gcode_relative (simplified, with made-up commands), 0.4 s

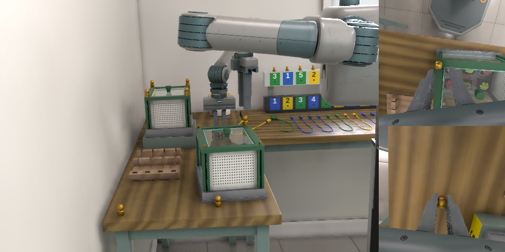R 497 -300 64, 1 0 -100, 99 13 0, 17. L 385 -51 251, 1 0 -100, -40 92 -1, 31. Base. Camera 334 1522 586, 15 -96 -25, -99 -14 -5

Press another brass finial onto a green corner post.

T1 G91 G1 X14.5 Y76.9 Z49.7 A0.0 B0.0 C0.0 S0.0
T2 G91 G1 X20.2 Y80.8 Z-3.4 A-3.2 B1.9 C16.0 S31.4
